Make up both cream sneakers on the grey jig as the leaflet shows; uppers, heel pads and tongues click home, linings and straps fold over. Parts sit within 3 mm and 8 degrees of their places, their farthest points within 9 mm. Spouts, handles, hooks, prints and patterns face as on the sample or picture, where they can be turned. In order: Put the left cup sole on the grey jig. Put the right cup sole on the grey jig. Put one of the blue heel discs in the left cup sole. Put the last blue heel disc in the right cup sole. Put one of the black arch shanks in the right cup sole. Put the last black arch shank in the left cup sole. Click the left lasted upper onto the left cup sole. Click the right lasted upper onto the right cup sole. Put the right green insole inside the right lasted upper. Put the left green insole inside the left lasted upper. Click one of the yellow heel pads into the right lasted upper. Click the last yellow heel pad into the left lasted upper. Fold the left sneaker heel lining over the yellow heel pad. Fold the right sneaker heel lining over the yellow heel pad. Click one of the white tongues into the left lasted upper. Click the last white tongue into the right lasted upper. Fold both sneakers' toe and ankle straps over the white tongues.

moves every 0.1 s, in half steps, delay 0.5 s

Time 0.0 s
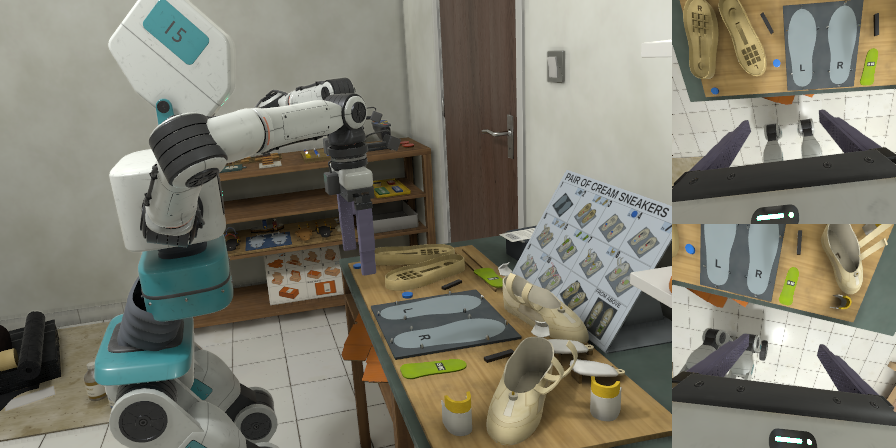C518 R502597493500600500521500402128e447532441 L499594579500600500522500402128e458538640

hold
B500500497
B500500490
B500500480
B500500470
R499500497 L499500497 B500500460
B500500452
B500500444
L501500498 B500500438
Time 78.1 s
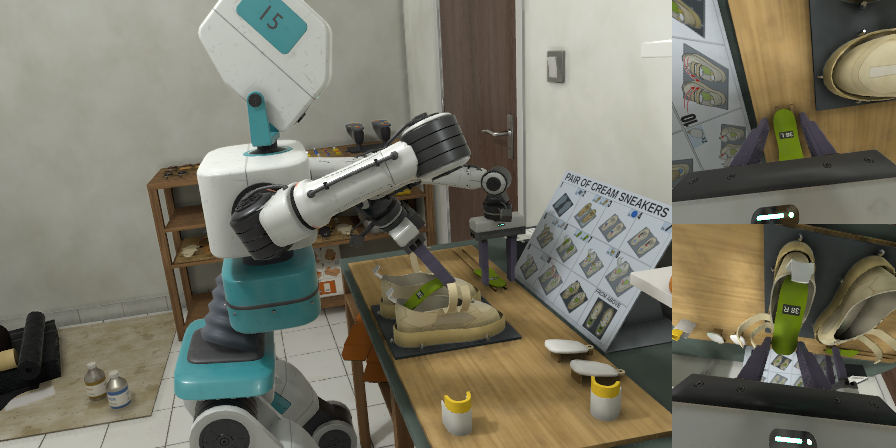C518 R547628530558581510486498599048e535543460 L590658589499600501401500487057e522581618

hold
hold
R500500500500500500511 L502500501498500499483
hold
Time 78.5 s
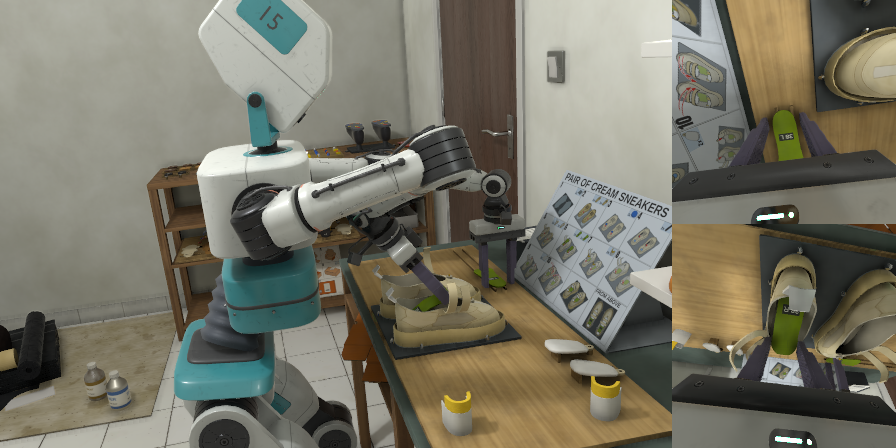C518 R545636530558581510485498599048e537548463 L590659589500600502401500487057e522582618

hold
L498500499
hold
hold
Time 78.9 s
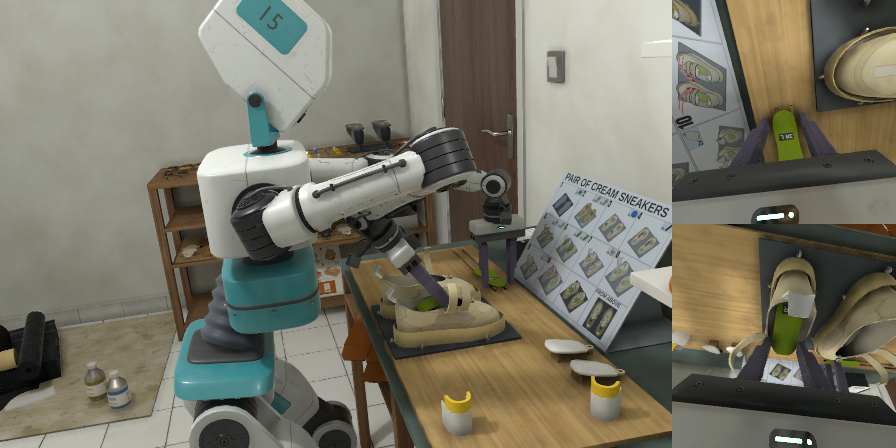C518 R545637530558581510485498599048e537549463 L590659589500600502401500487057e522582618

hold
hold
R496482498498500508500
R490468497496500521500
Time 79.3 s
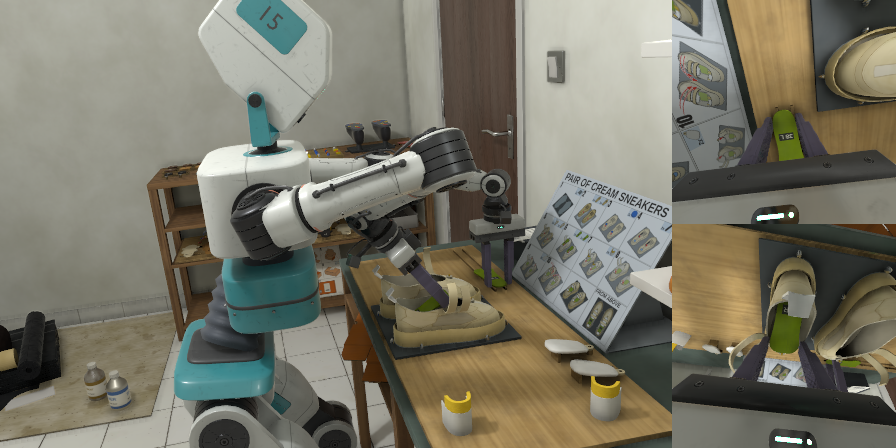C518 R545637530558581510485498599059e537549463 L590659590500600501401500487042e522582619

R477480497494500539500
R469500496490500555460
R468506497490500560460
R468506497491500558460
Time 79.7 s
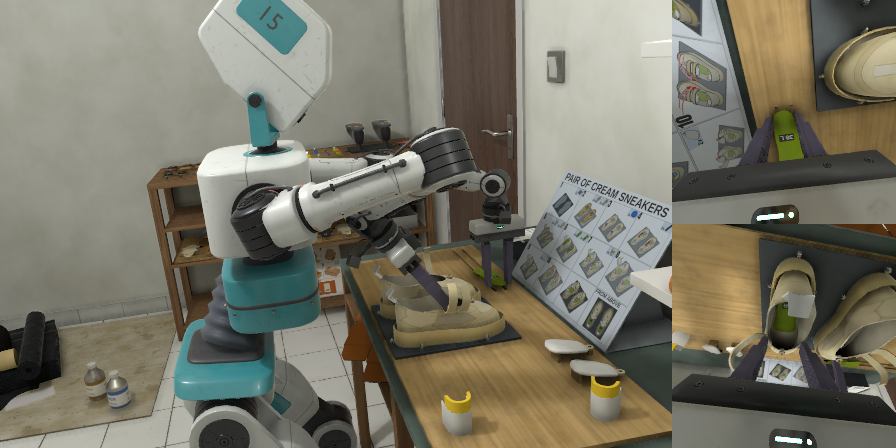C518 R545637530558581510485498599059e537549463 L590659590500600501401500486041e522582619

R474512498493500541500e508520502
R483524498497500523462e506516505
R492540498499500511500
R498554499
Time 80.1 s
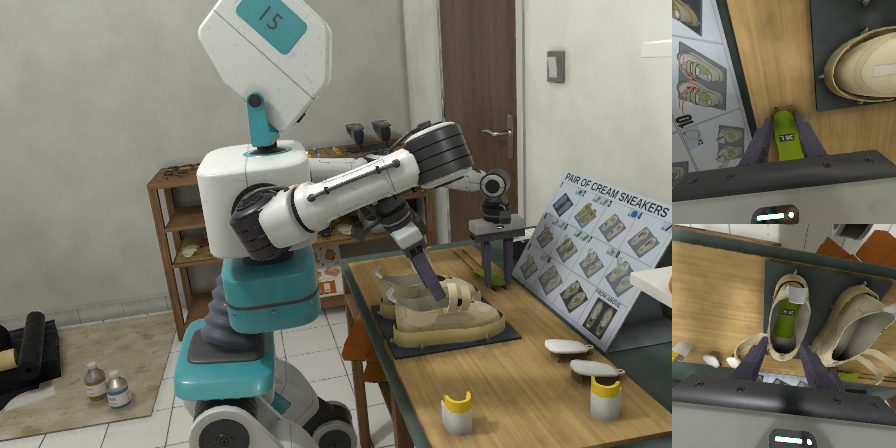C518 R540633529533594505486499599059e534546456 L590659590500600501401500486041e522582619

R502560501
R500558500
R500544500
R500528500
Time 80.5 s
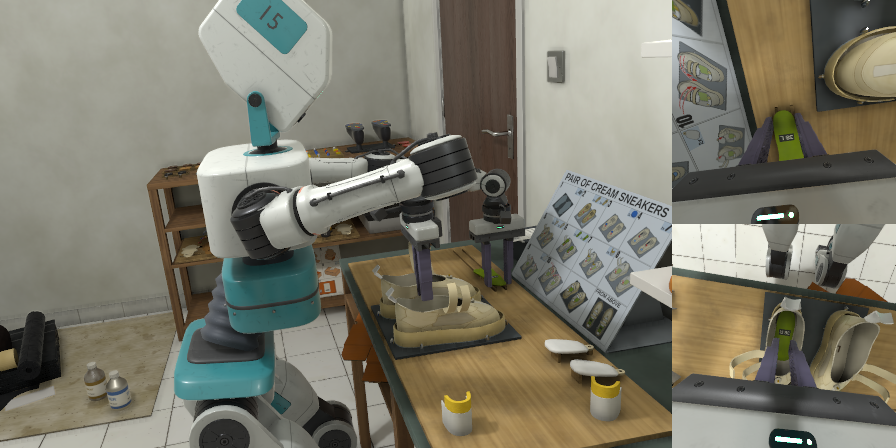C518 R535636529501600501486500599019e536550455 L590659590500600501401500486041e522582619

R500514500
R500506500
R498504499
R496504500
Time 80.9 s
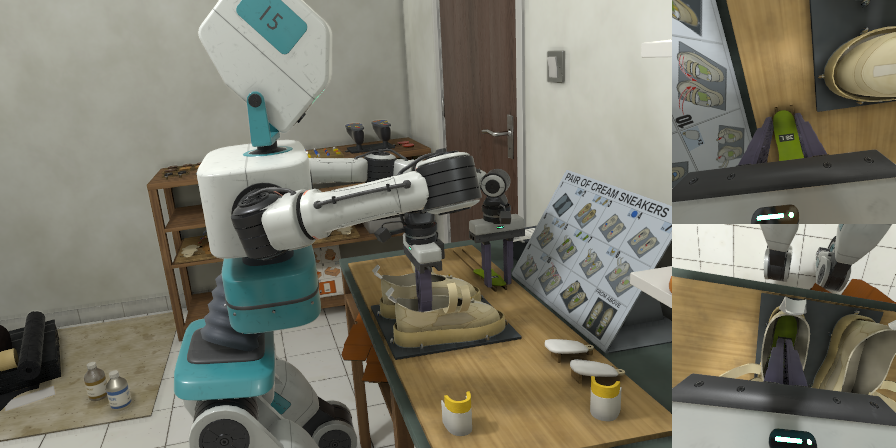C518 R535648528500600500486500599003e538557457 L590659590500600501401500487041e522582619

R494504499
R494504499
hold
R496500498
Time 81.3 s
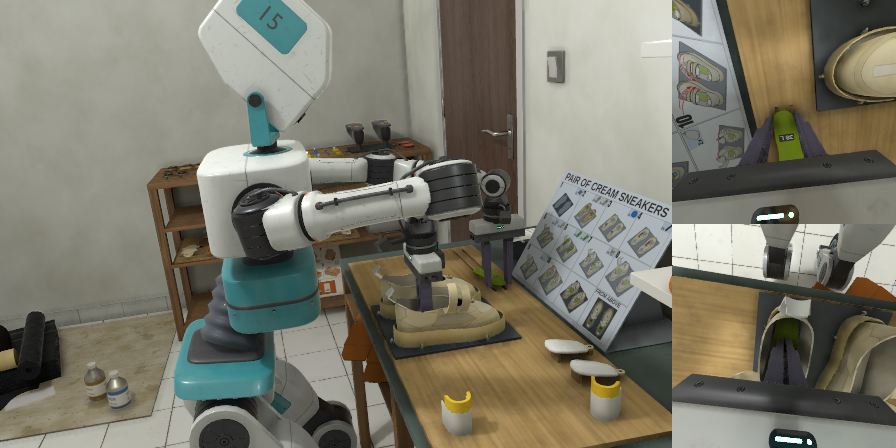C518 R535652528500600500486500599003e538559458 L590659590500600501401500487041e522582619

R496478498
R500452500
R500434500
R498430499
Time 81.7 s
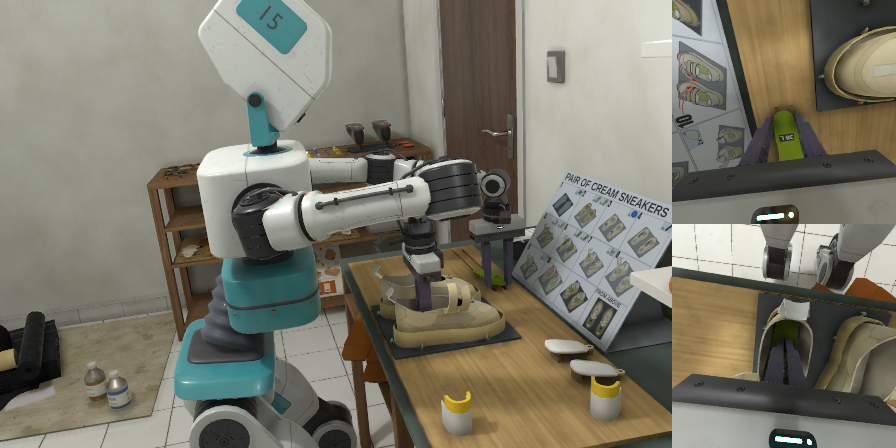C518 R534652529500600500486500599003e538559458 L590659590500600501401500486041e522582619

R500442500
R500460500
R500480500
hold
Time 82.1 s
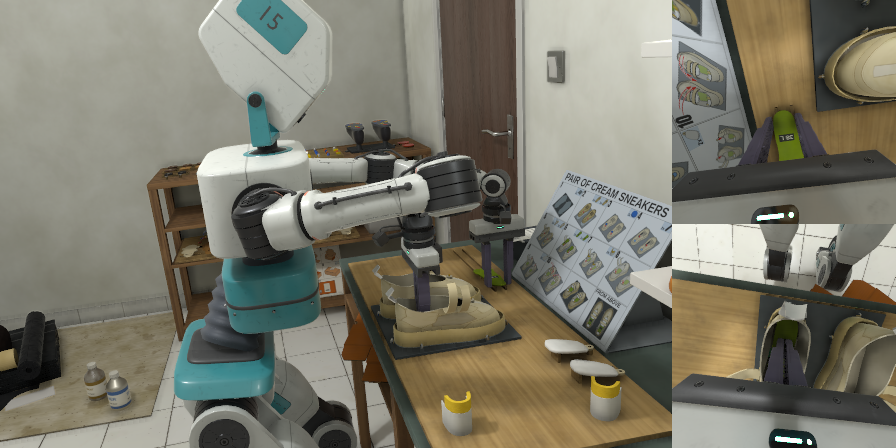C518 R534647528500600501486500599003e538557457 L590659590500600501401500487041e522582619

hold
hold
R506496474500492500500e490492479 L495472497500504500500
R512492445500482500500 L486444493496510500500
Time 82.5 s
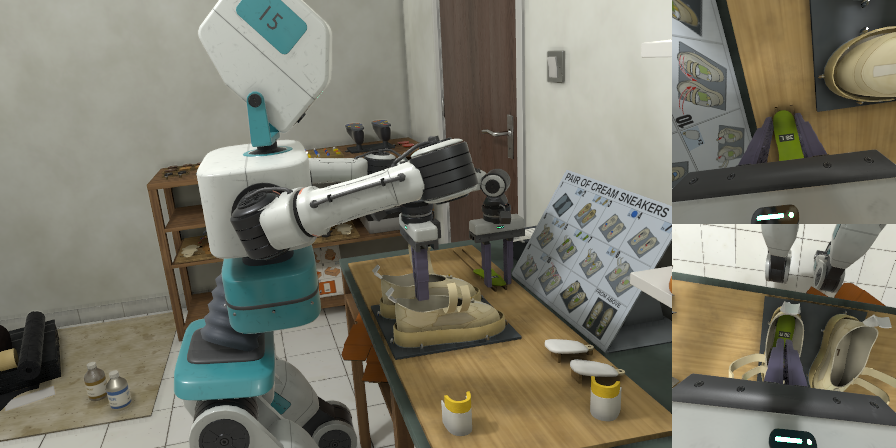C518 R534634528500600501486500599003e536551455 L590659590500600501401500487041e522582619

R515494416500474500500 L464430482489524499500
R520500394498466499540 L442428473484538501500
R523504382498464499540 L428418469480544504500e471468562
R528508382499464502540 L421414465478548504500
R546510391499464502540 L418412463479550507500
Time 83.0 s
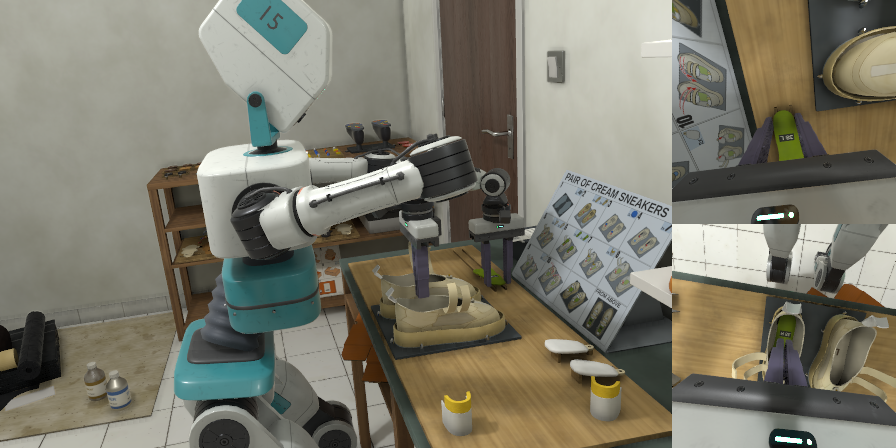C518 R534633526500600500484500599003e535549453 L590657589500600501401500488041e522581620

R566512403498466499540 L418412463479552510500
R586512418498470499538e477512475 L413416463479554512500
R599512431497474501500 L409420463479554516500
R607510437498476499500 L403426465479556519500
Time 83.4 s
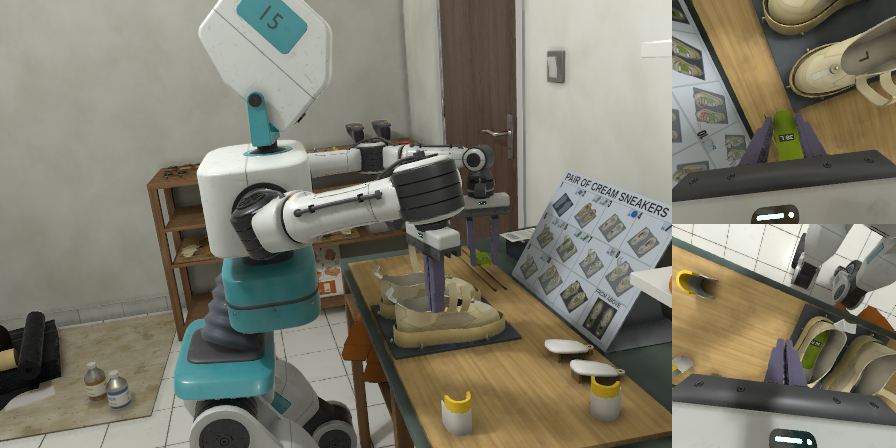C518 R539633504501600500461500592003e525553431 L578640584499599490401500513041e516574633

R606510439498476499500 L400434463480560521500e505486489
R607508442499476497500e528506525 L397436464482560522500e509462482
R607508442499478497500e533502532 L398440467486558524500e513458475
R602508444499478497500 L402464469487558525500e515468470
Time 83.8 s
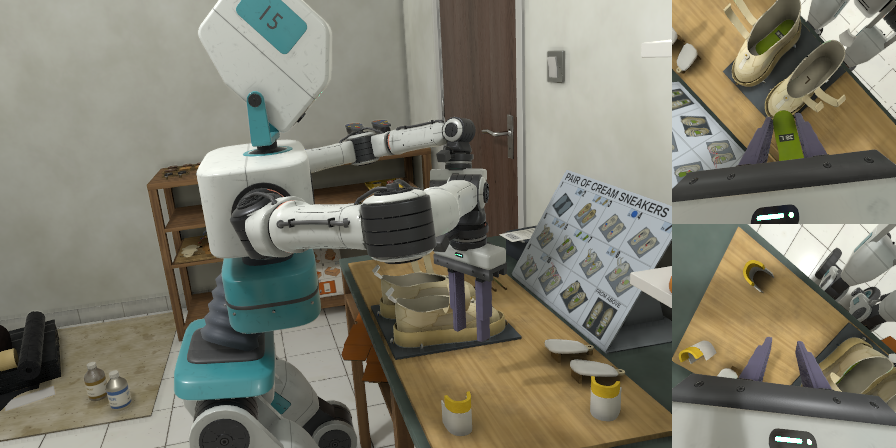C518 R550635484500600501441499581045e515558418 L562623577489597478411501545041e512570640

R594510451499480497500 L412496474490554524500e515486470
R574508463499484497500 L437540482495538520500e517520475
R549504478499488497500 L459574488498524513500e514542485
R526500493 L475572492498514508500
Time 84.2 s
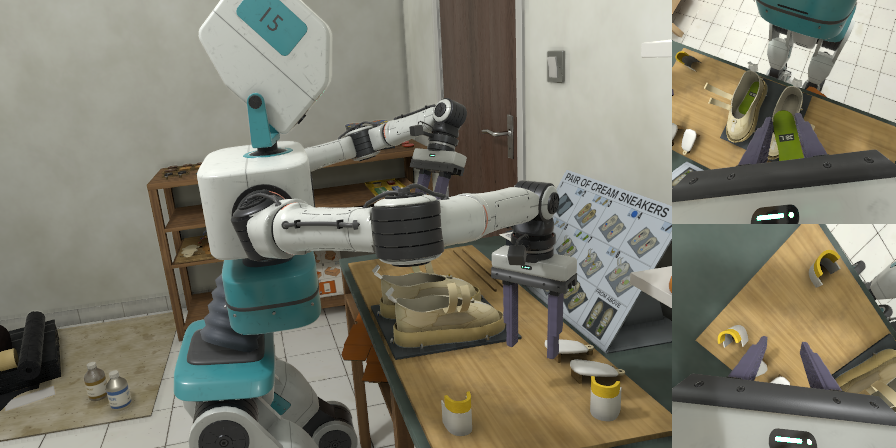C518 R576638468499600500426499567062e519561421 L538606568463589474443500582041e513565638

R509500500 L487550496498508504500
L494524499
hold
hold
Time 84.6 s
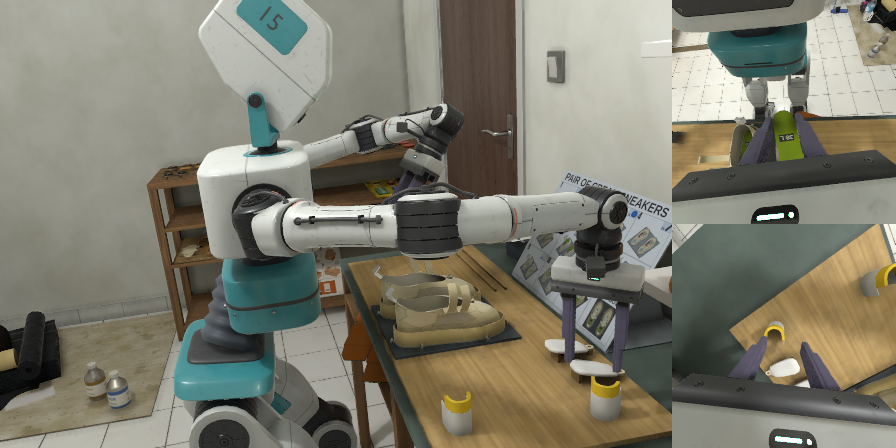C518 R595640456499600500417499555062e526563430 L520605563442580487478499598041e516563632

hold
R502514501 L511522501
R502528501 L521546502499502497500
R502530501 L526556502499502497500
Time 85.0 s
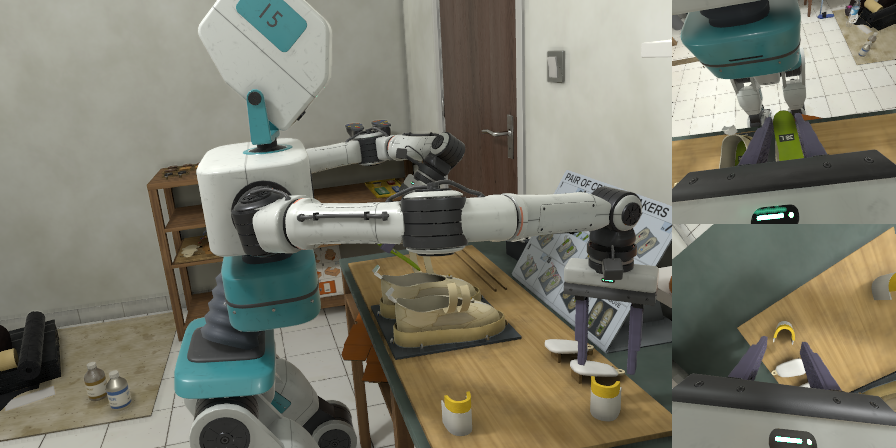C518 R599640455500600500415500553062e528563432 L516616562438578491486500599041e518569631

R500524500 L528556503e505516489
R500514500 L529554505e506514487
R500506500 L529548505e503522490
R500500500 L522536504
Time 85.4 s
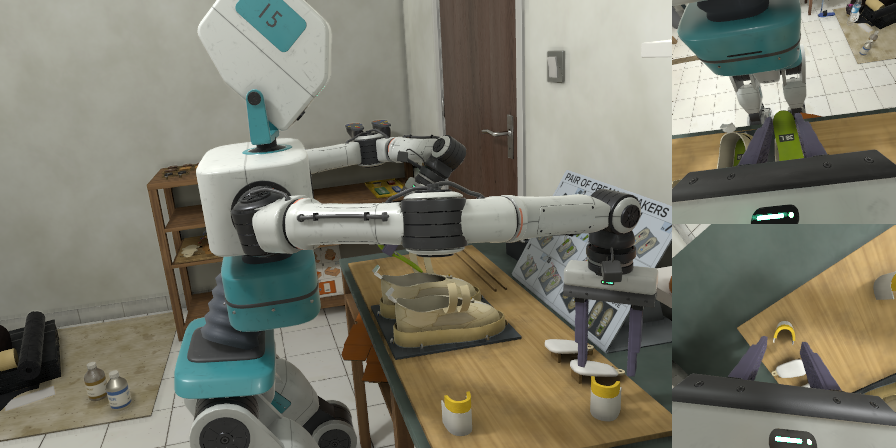C518 R599641455500600500415500553062e528563432 L517618562438578491485500599041e518570631

L514524503
L509514500
L504506500
hold
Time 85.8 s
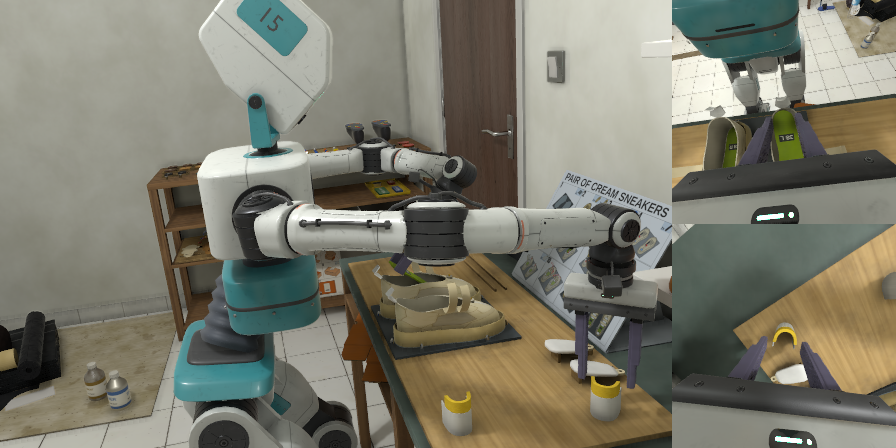C518 R599646455500600500415500553062e528567433 L524632563439578491486500599041e519575628

hold
R500500500500498500476 L500500500501500498507
hold
R500500500500500500500
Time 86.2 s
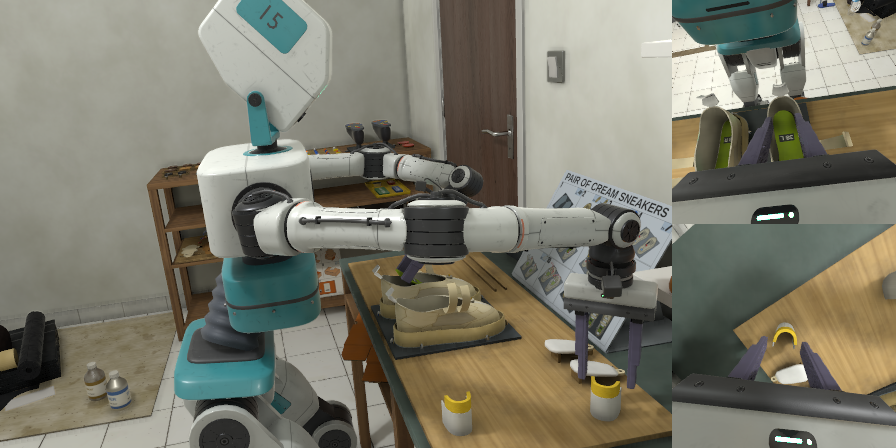C518 R599647455500600500415500553062e528566433 L526637563439579491486500599041e519578626

hold
hold
hold
R500500500500500500495
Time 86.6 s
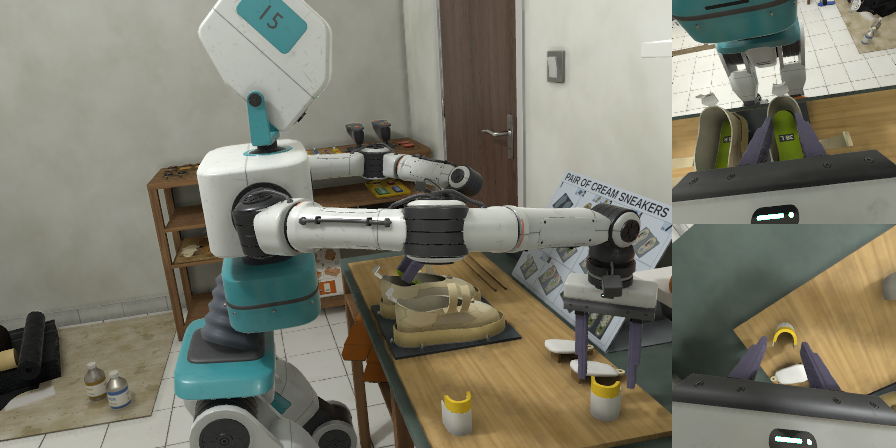C518 R599647455500600500415500553061e528566433 L526637563439579491486500599041e519578626

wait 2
L502482501501500489500
L503466499503500477500
L506478501505498458500
L511498501508498444460e480456539
L511504501508500439460e479454534
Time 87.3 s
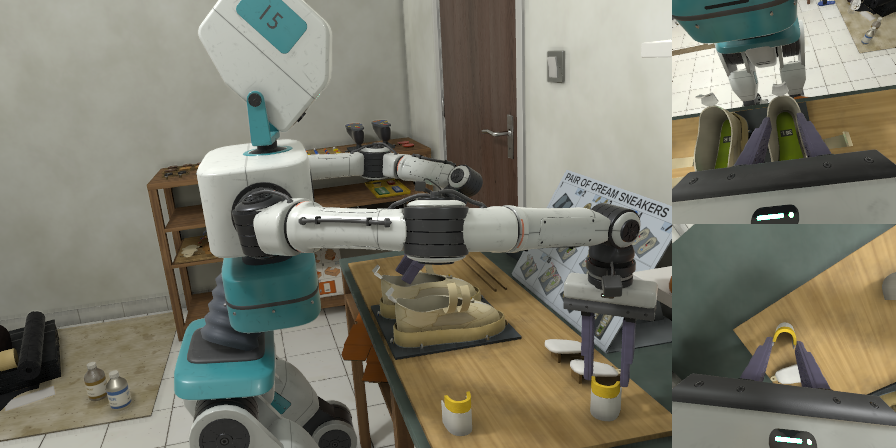C518 R599646455500600500415500553043e528566433 L526637563439579492486500599048e519578626

L511504501509500442460e484462523
L506512501507500459472
L504524500503500477500
L501544503501500489500
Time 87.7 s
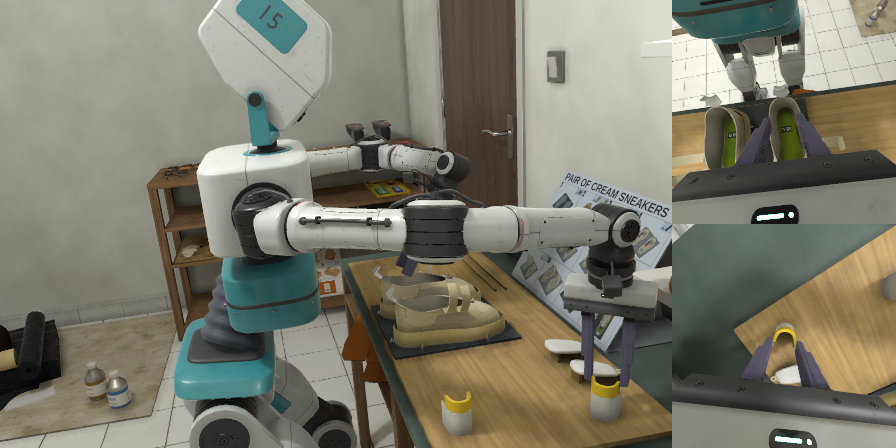C518 R599646455500600500415500553043e528566433 L527632563455589493486500599048e517573631

L502554501
L500560500
L500558500
L500544500
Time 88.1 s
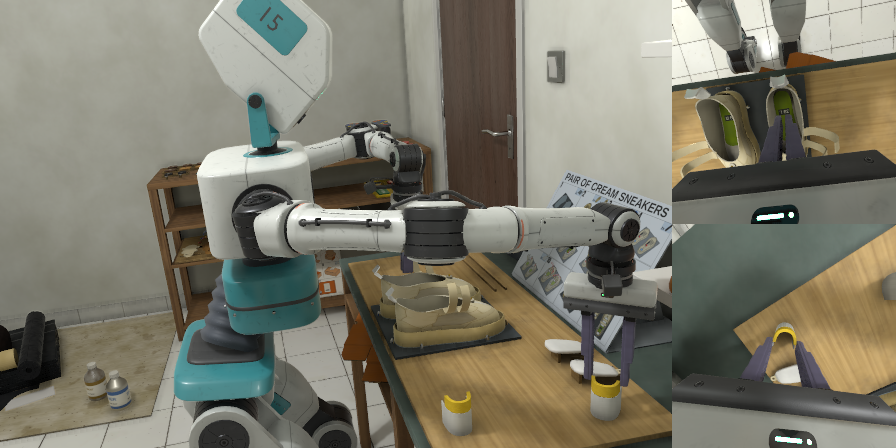C518 R599646455500600500415500553043e528566433 L529634563496600499486500599004e514565637

L498528499
L498514499
L500506500
L499502502
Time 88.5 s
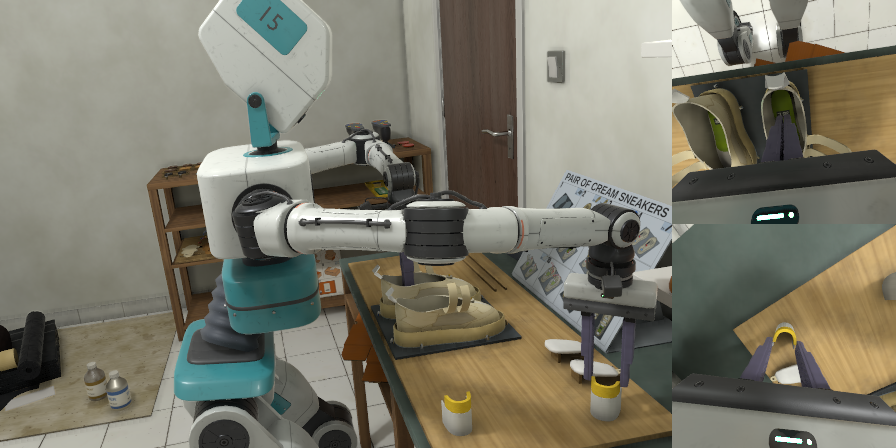C518 R599647455500600500415500553043e528567433 L530645564500600500486500599002e514571637

L496502503
hold
L496502503
L494502504
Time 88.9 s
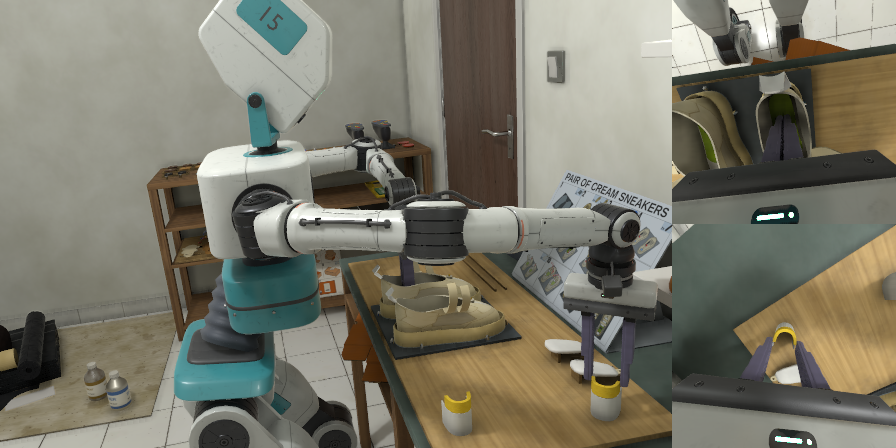C518 R599646455500600500415500553043e528567433 L530652564500600500486500599002e514574637

hold
hold
L499498502
L499478502
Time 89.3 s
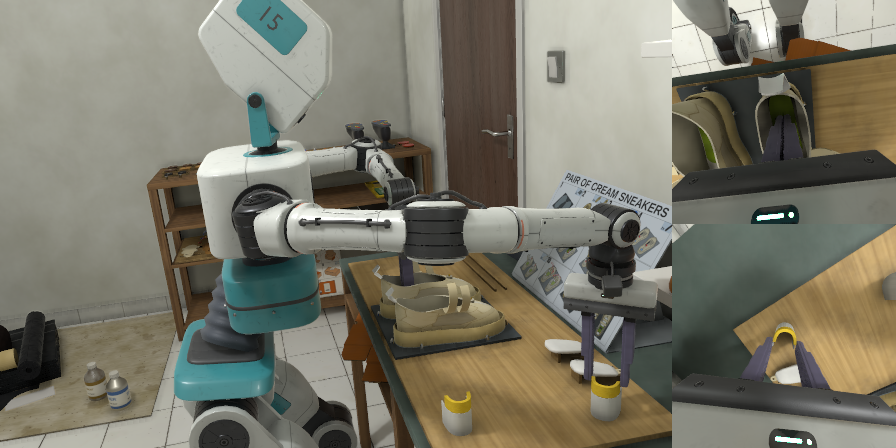C518 R599646455500600500415500553043e528567432 L529652564500600500486500599002e514575637

L500452500
Re498500499 L498434499e500460500
L500430500e499454497
L500442500e498468499
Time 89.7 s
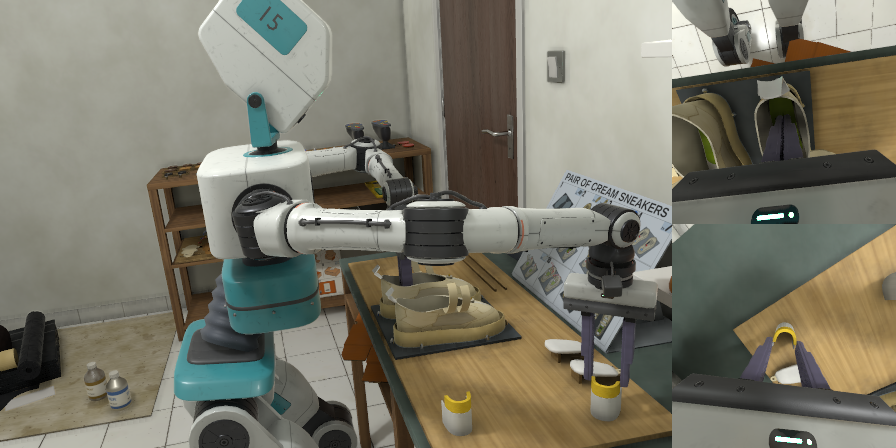C518 R599647455500600500415500553043e528567433 L528652564500600500486500599002e514575637

L500460500e499480497
L500480500
L500494500
hold
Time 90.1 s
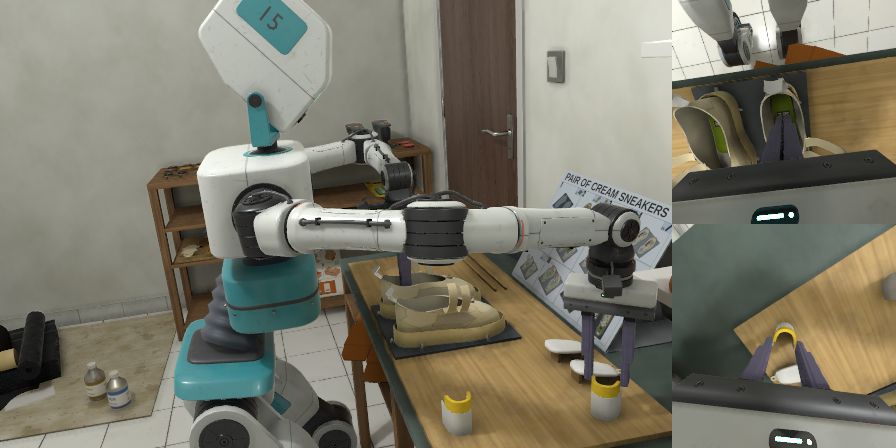C518 R599646455500600500415500553043e528567432 L528641564501600500486500599002e513569638

hold
R492472507500502500500 L494496526
R482446518500506500500 L487492554
R461432543500514500500 L479494581
